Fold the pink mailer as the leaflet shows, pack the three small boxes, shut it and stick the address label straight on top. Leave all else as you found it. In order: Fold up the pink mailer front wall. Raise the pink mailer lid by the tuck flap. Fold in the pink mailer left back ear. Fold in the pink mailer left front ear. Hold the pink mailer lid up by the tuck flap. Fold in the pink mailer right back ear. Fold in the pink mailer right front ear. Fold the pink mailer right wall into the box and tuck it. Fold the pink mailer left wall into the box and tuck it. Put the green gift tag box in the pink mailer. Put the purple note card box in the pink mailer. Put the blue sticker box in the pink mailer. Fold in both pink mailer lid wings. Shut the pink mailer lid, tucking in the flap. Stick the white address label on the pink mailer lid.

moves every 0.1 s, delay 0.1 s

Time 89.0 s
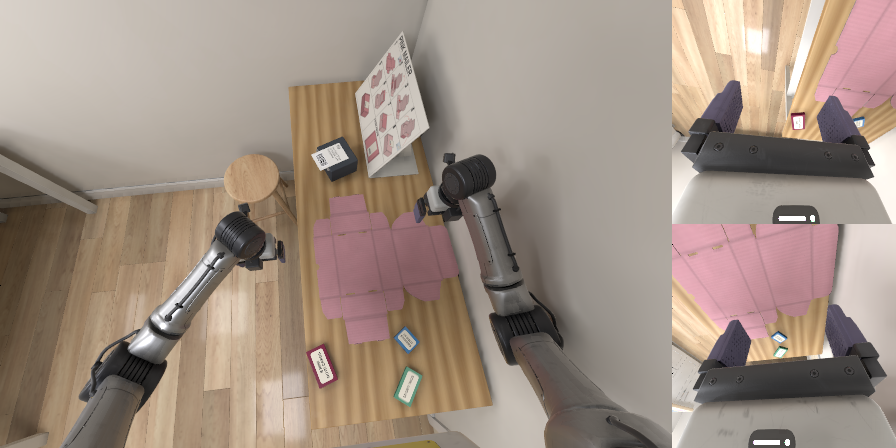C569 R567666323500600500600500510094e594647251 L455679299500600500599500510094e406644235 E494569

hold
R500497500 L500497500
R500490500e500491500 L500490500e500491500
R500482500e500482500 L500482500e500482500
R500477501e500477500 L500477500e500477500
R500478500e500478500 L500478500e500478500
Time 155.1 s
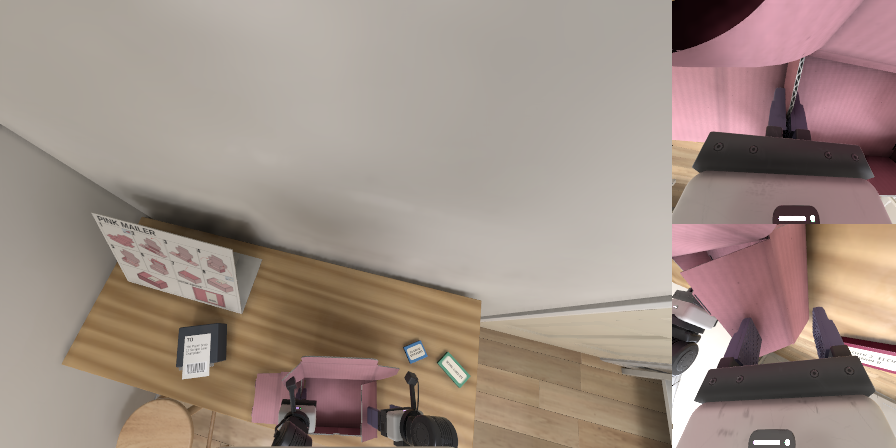C569 R532722198450587503587550496064e568629135 L478739206502592540600500496003e455633141 E500569

R488512500
R490511500
R492511499500500498500
R495511499499500495500
R497511499499501491500
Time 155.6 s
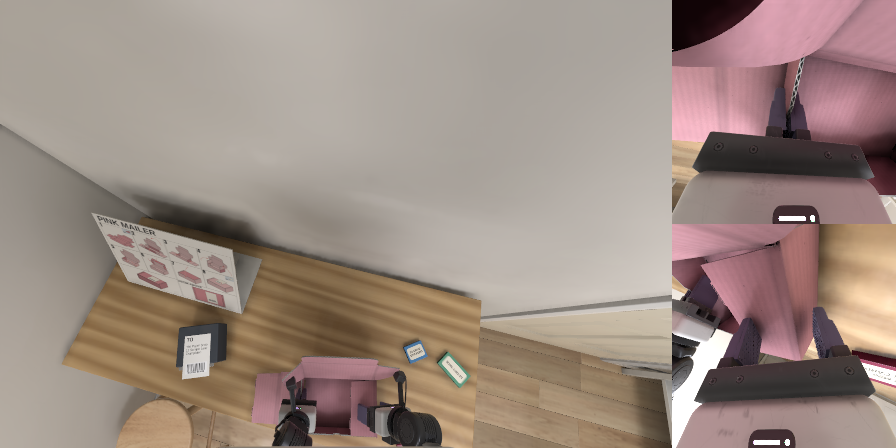C569 R526728198452587503587548496065e563632138 L478739206502592540600500496003e455633141 E500569

R498513499499501488500
R500513498499500485500
R501514499499499484500
R501509499499500489500
hold
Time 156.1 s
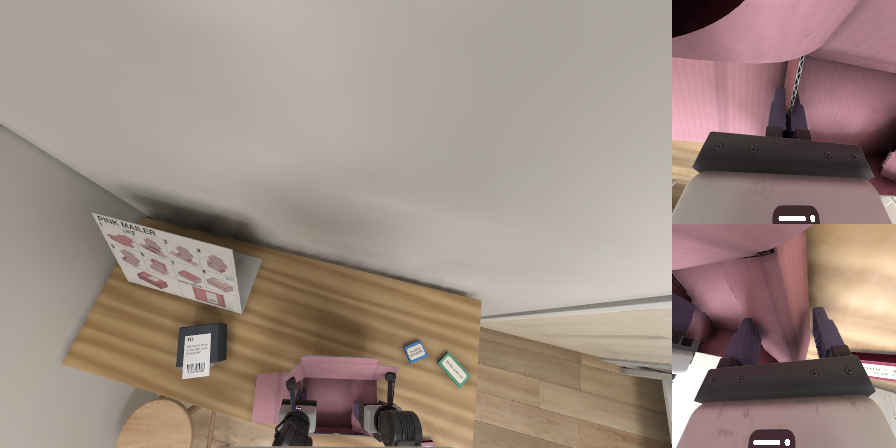C569 R525734198472596502596528495065e551632139 L478739206502592540600500496003e456633141 E500569

hold
hold
Re510502500
Re522505501
Re529506503
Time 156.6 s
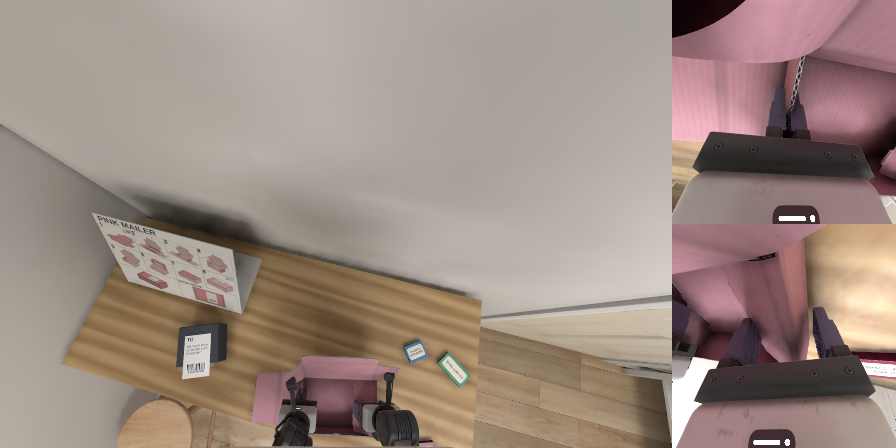C569 R525734198474597502596526494065e550633139 L478739206502592540600500495003e456633140 E500569

Re530506505
R502501499500500498465e522505505
R502503499499500495500e507504504
R502505499499500492500
R502505499499500490500
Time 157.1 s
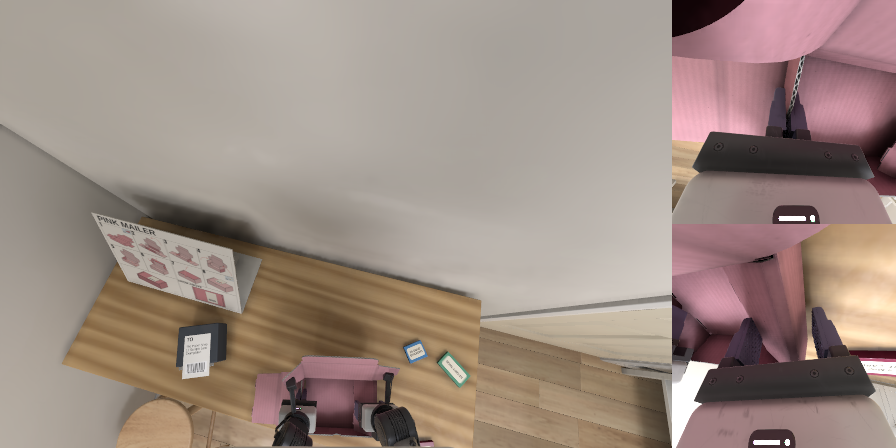C569 R526735198479598501598521494058e561635141 L478739205502592540600500495003e456633140 E500569

R503506499499500490500
R504508499500500491500
R501509500500500492500
R500510500499500492500
R500509500500501494500
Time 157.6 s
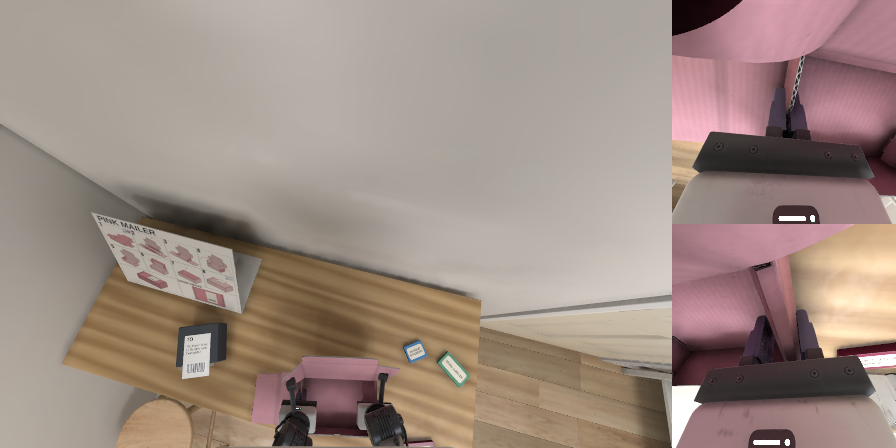C569 R527738198496600500600504495031e552635142 L478739205502592540600500495003e456633140 E500569

R500505500500501497500
hold
R500501500
hold
L500500500500500500500
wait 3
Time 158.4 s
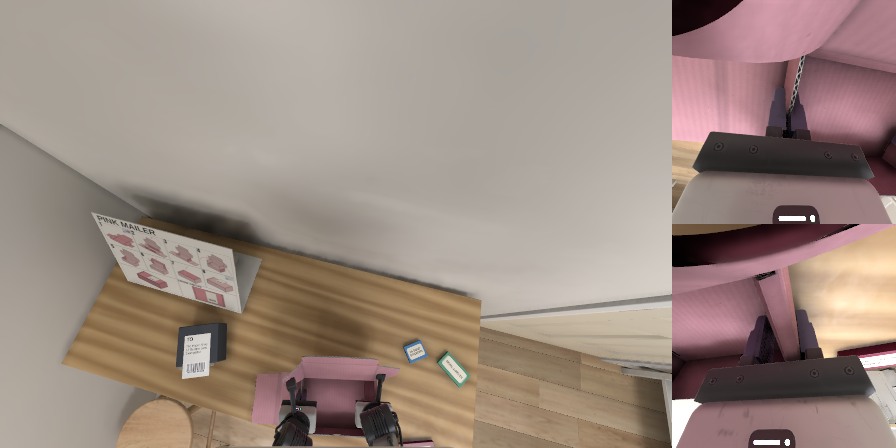C569 R528740198500600500600500494030e549636144 L478739205502592540600500495003e456633140 E500569

R502500500500500500490 L499501501501500500540
R503499500500500500490 L499502501502500500540
R504499500500500500490 L499503501502500500540
R504499500 L498499501501500499540
R504499500500500500490 L497480499494501497540
R503499500500500500490 L498459495487503494540
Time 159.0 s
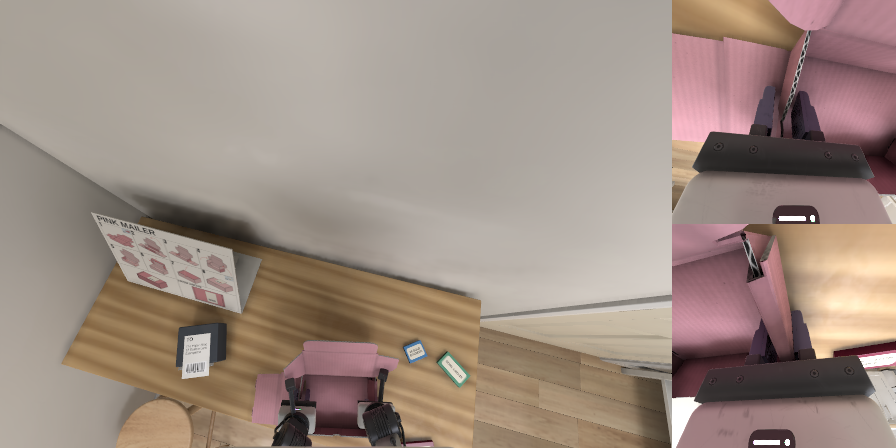C569 R529739198500600500600500495017e550636143 L477738205503592540600499495028e455633140 E500569

R501499500500500500495 L500447491483504492532
R500498500 L502449490483504492500
R501498500 L502468494490502494500
R500498500 L501488498496501497500
hold
